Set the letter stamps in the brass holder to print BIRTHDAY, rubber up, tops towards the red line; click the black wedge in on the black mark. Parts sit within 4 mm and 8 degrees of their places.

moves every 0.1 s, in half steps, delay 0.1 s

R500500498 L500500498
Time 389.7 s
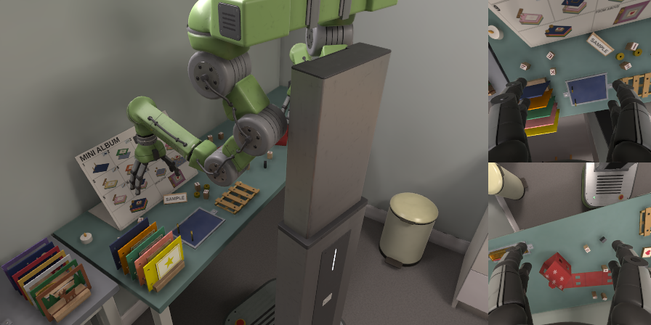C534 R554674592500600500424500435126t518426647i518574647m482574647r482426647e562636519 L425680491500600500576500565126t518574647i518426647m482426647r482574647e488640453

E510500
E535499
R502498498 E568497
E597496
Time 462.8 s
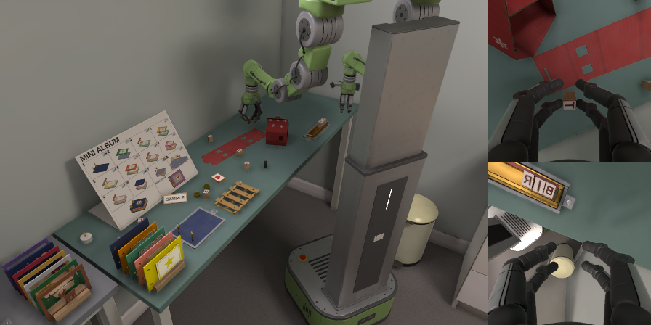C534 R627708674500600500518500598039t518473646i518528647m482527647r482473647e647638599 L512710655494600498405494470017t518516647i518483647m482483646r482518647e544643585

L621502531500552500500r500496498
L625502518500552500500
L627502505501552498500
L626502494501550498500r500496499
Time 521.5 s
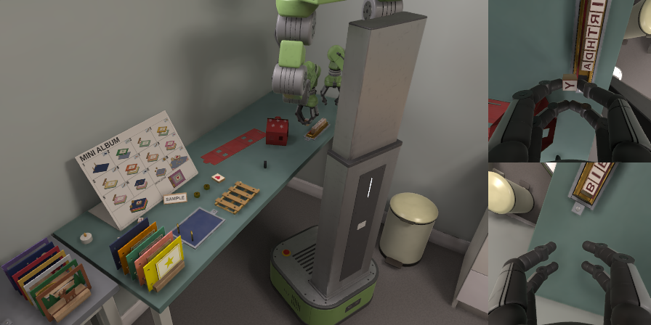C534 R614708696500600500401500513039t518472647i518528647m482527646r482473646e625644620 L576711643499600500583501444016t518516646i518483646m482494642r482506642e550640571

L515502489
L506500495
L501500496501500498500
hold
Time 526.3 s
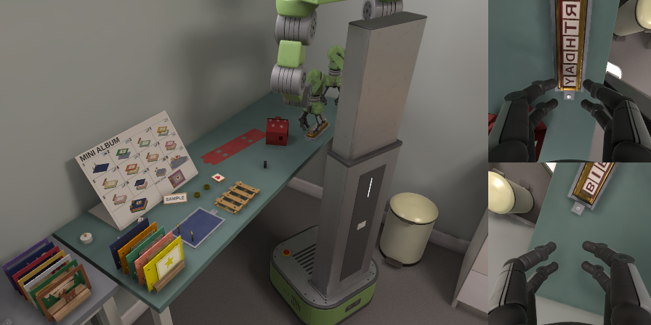C534 R614708696500600500401500513039t518472647i518528647m482527646r482473646e625644620 L579715641500600500582500443039t518528647i518473646m482473646r482527646e550641571

L432458539500478500500e491480520
Re499504502 L405464551500470500500e485482529
L390470548500466500500
R498498496500498500500 L384468539501464503500
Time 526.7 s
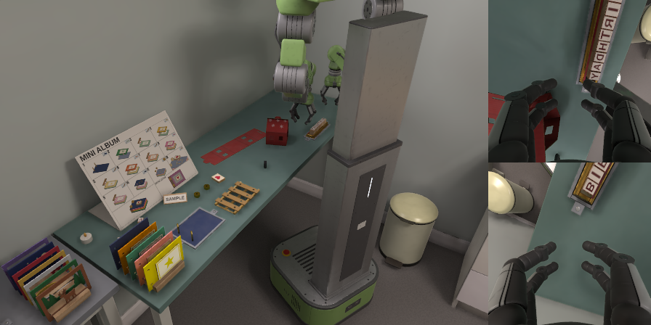C534 R614708696500600500401500513039t518472647i518528647m482527646r482473646e625644620 L560706651501600500592499461039t518528647i518473646m482473646r482528646e547637576

R489498485500496500500 L382468528501460503500
R474500468501492498500 L381468518501456503500
R447502447501484498500 L380468505500456500500
R425504429500476500500 L379468492502454501500
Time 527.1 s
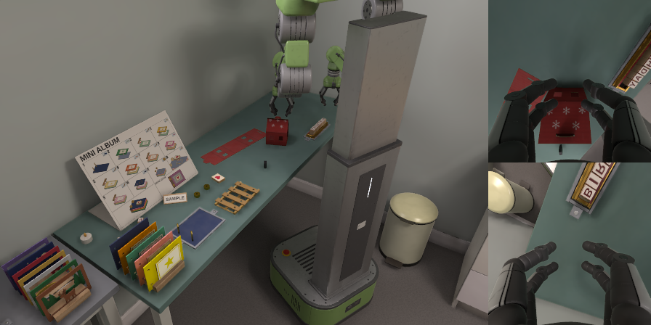C534 R608709690500600500400500506039t518472647i518528647m482527646r482473646e625644615 L534700656501600500600499492039t518528647i518473646m482473646r482528646e540635579

R409506423502470501500 L383474469501452503500
R404508420502466501500 L392476448499450502500
R412508413502462501500 L402480431499450502500
R419506406501460503500 L406482421499448502500
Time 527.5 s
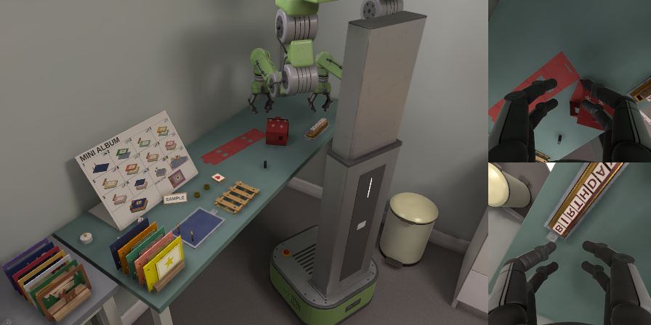C534 R588710673500600502402501482039t518472647i518528647m482527646r482473646e627644605 L510694647501600501596499528039t518528647i518473646m482473646r482528646e536634574

R432506398499458502500 L411484417499448502500
R442504390499456502500 L412484416499448502500
R454502386501454503500 L413484419499448502500
R465500384501452503500 L413482419499446502500
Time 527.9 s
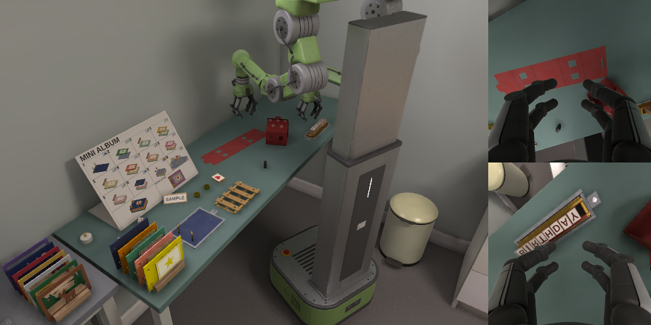C534 R576711653500600503411501455039t518472647i518528647m482527646r482473646e634644599 L493691631501600501581499559039t518528647i518473646m482473646r482528646e534634566

R461500386501452503500 L413482419499446502500
R450500388499452502500 L411482417497446501500
R442502393499454502500 L414478417497448501500
R437502394499454502500 L416476414499448502500
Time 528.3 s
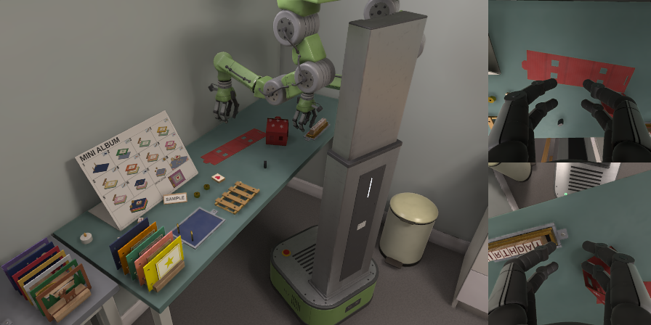C534 R567711629498600504432501427039t518472647i518528647m482527646r482473646e639643601 L474687614501600501551498586039t518528647i518473646m482473646r482528646e531633563

R430500397498454503500 L421476410499448502500
R425500400498456503500 L426472406497450501500
R419502406498458503500 L431470402497452501500
R413504411499458502500e416512498 L435468400499452502500
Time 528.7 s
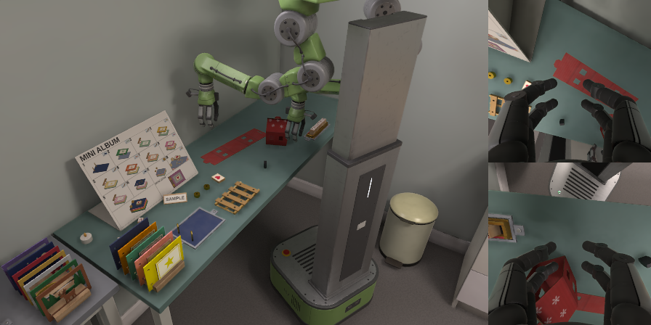C534 R549712605495600503462501407039t518472647i518528647m482527646r482473646e629644605 L455681592500600501511499599039t518528647i518473646m482473646r482528646e525631561

R408506415499460502500e407510490 L436466398499454502500e463476487
R406506418498464503500e403502482 L439466398497456501500e457470485
R405504423498470503500 L443462396497458501500
R409506431499474502500 L447460393498458499500
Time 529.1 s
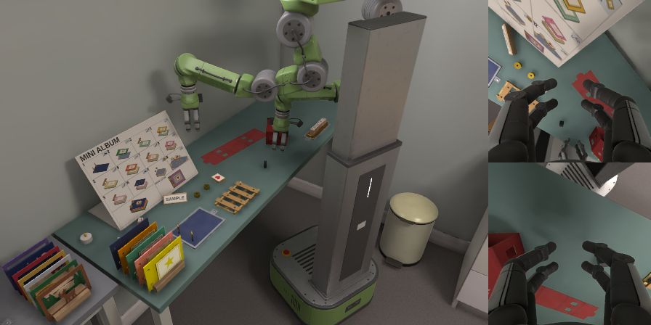C534 R532714590494600502486501401039t518472647i518528647m482527646r482473646e608645601 L443675572500600501481499598039t518528647i518473646m482473646r482528646e516626557

R425502444499484502500 L450456393500462500500
R446500458499492502500 L452454392499466502500
R469498474 L456454395497470501500
R487498487 L460454402497476501500
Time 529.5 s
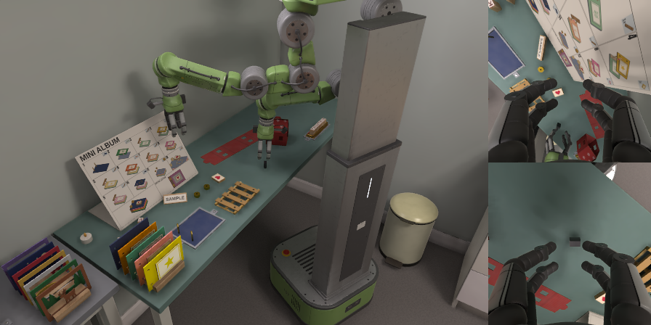C534 R517714579494600501496501400039t518472647i518528647m482527646r482473646e595642597 L431666549500600501455499589039t518528647i518473646m482473646r482528646e505619551

R496498495 L467460421499486502500
L476472443
L488484465
L495492482
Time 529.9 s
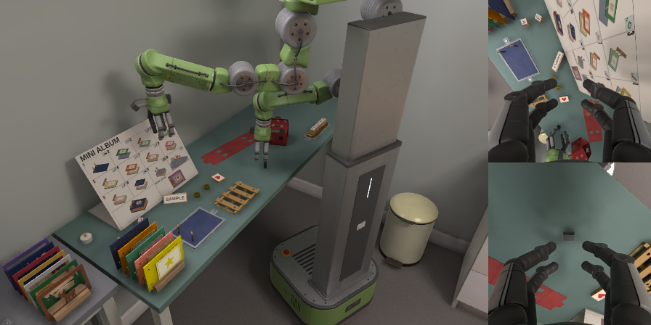C534 R516714578494600501496500400039t518472647i518528647m482527646r482473646e594642596 L424659533500600501447499585039t518528647i518473646m482473646r482528646e498614545

hold
L503496499
hold
hold
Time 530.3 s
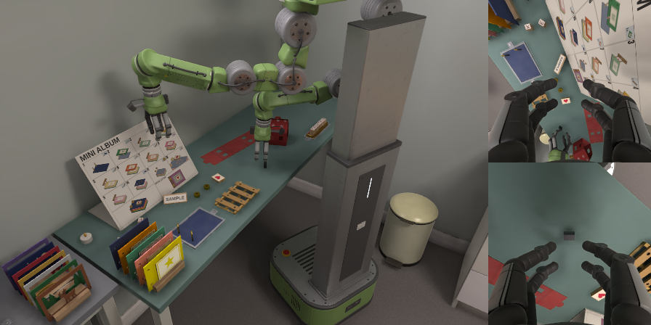C534 R516714578494600501496500400039t518472647i518528647m482527646r482473646e594642596 L424658532500600501447499585039t518528647i518473646m482473646r482528646e498614545

hold
hold
L504498501
L506496502
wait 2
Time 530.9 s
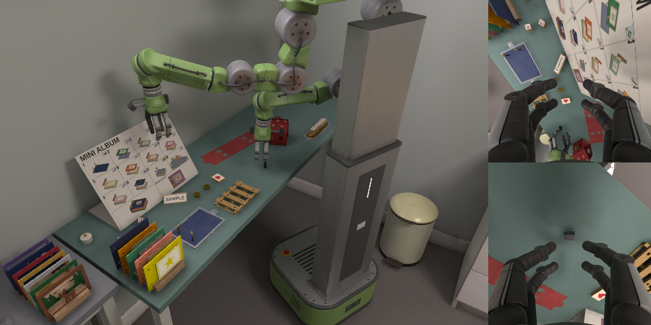C534 R516714578494600501496500400039t518472647i518528647m482527646r482473646e594642596 L424658532500600501447499585039t518528647i518473646m482473646r482528646e498614545

hold
R504508501499502502500t500502500i500498500m500499500r500501500
R504516501i500497499m500498500r500502500
R506526499500504500500t500506498i500490497m500491498r500509498
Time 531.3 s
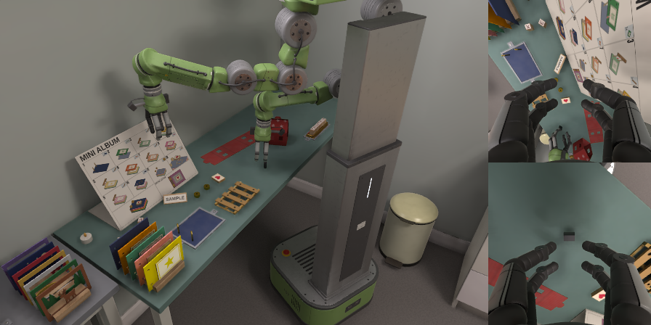C534 R516716578493600500495500400036t518474647i518526647m482527646r482474646e594642596 L424658532500600501447500585039t518528647i518473646m482473646r482528646e498614545

R506530499500504500500t500501500i500499500m500500501r500500501
R504530501t500505499i500493499m500494499r500506499
R502524501t500499501i500502501m500502501r500498501
R503516499i500502501
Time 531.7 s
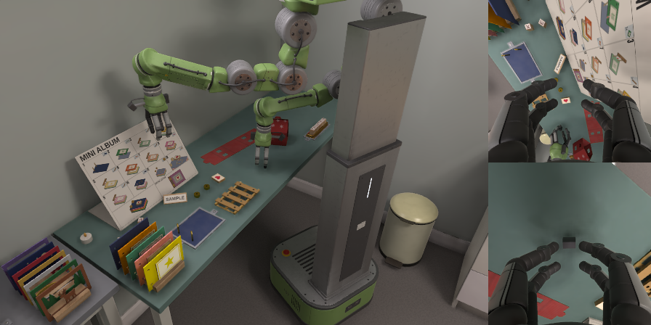C534 R516723578494600500493500400027t518478646i518521646m482522646r482478646e594643596 L424658532500600501447500585039t518528647i518473646m482473646r482528646e498614545

Rt500498501
R503502499
Rt500502500i500498500m500497500r500502500
Rt500508500i500492500m500492500r500508500
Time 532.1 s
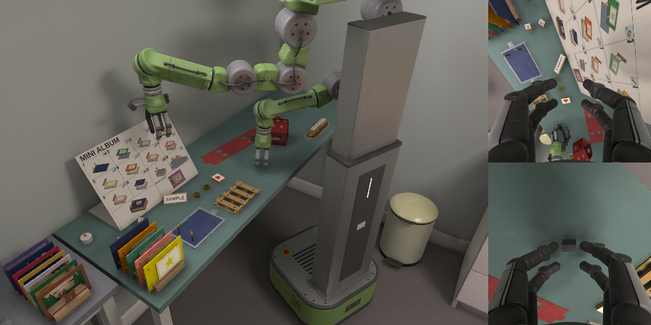C534 R516724578494600500494500400031t518476647i518523647m482524647r482476646e593644596 L424658532500600501447500585039t518528647i518473646m482473646r482528646e498614545

Rt500502499i500497499m500498499r500502499
Rt500506498i500491497m500491497r500509497
R503498499t500504500i500497500m500496500r500503500
Rt500503501i500497501m500498501
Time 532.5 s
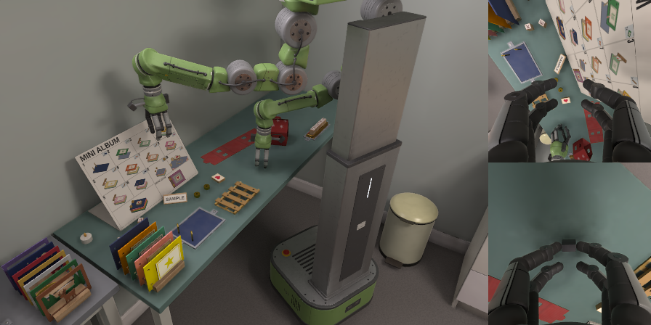C534 R516724578493600500493500400019t518482646i518517645m482516645r482484645e593644596 L424658532500600501447500585039t518528647i518473646m482473646r482528646e498614545

Rt500497501i500503501m500499502r500501502
Rt500502499i500497499m500499500r500501500
Rt500508497i500490496m500491496r500509496
Rt500514495i500482493m500484493r500516493
Rt500514495i500480492m500483493r500517493
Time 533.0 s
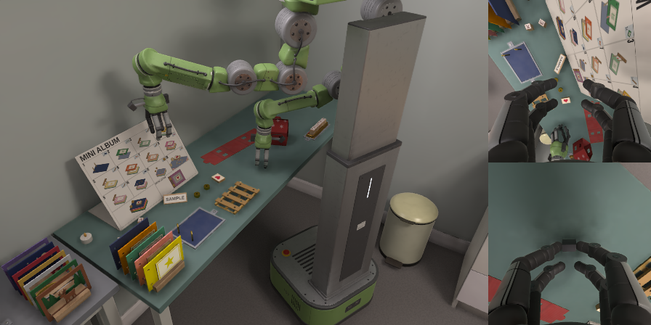C534 R516724578493600500493500400017t518483646i518517646m482511644r482489644e594644596 L424658532500600501447500585039t518528647i518473646m482473646r482528646e498614545

Rr500511495
Rt500514495i500480492r500509496
hold
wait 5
R504492501
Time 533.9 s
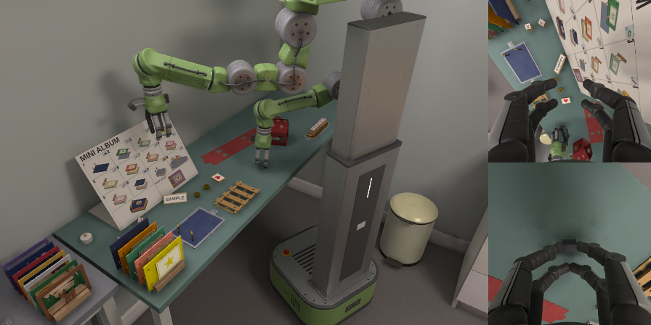C534 R516724578493600500493500400016t518484646i518516646m482505643r482494642e594644596 L424658532500600501447500585039t518528647i518473646m482473646r482528646e498614545

R504486501
R503474499
R503462499
R508448503499496502500
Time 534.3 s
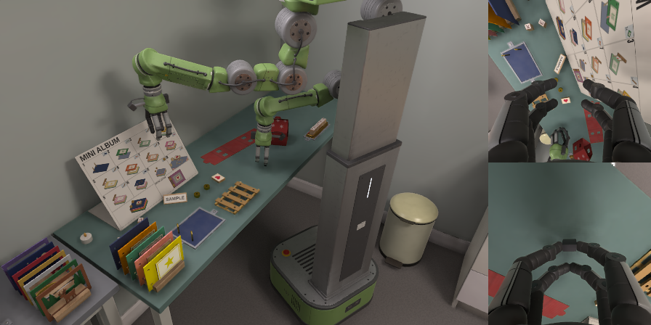C534 R516718578493600500493500400016t518484646i518516646m482505643r482494642e595643597 L424658532500600501447500585039t518528647i518473646m482473646r482528646e498614545

R520444514500490500500
R551460535500478500500
R580480557500468500500
R597496571501462498500
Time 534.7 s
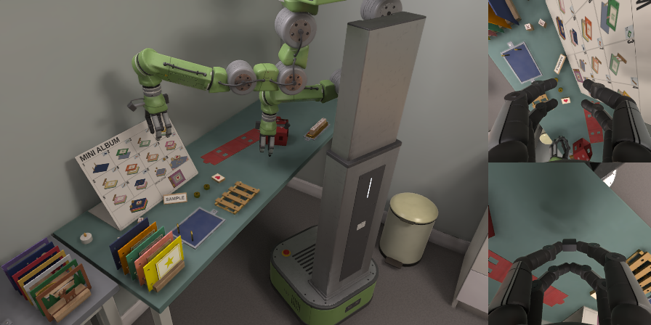C534 R526710585492600499508499400016t518484646i518516646m482505643r482494642e607644601 L424658532500600501447500585039t518528647i518473646m482473646r482528646e498614545

R599502575503458499500
R596506575502454501500
R595506577501450498500
R594506579501450498500
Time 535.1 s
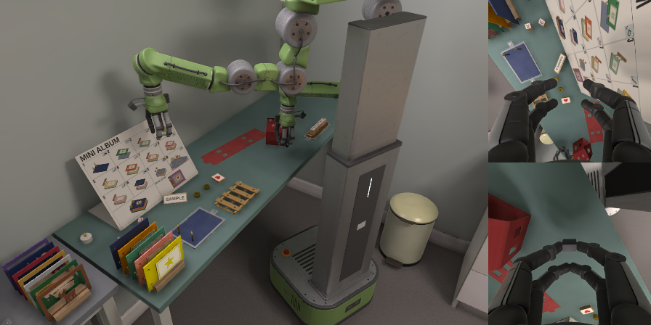C534 R546710602493600497541500409016t518484646i518516646m482505643r482494642e628646605 L424658533500600501447500585039t518528647i518473646m482473646r482528646e498614545

R591506579501452498500
R589506585503452499500 L503498499
R586506590503454499500
R580506591503460499500
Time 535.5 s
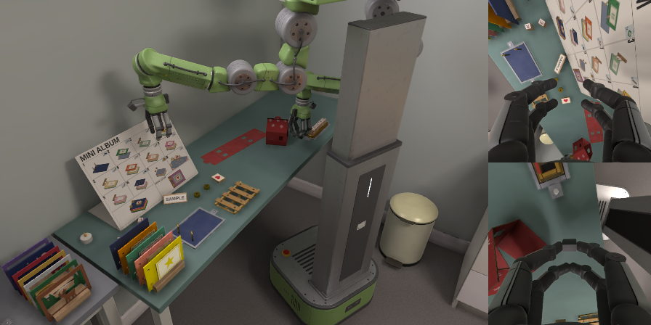C534 R565711620494600494570500428016t518484646i518516646m482505643r482494642e642645600 L424658532500600501447499585039t518528647i518473646m482473646r482528646e498614545

R572506590503468499500
R556506574501478498500
R542504555501488498500
R527504535503494499500
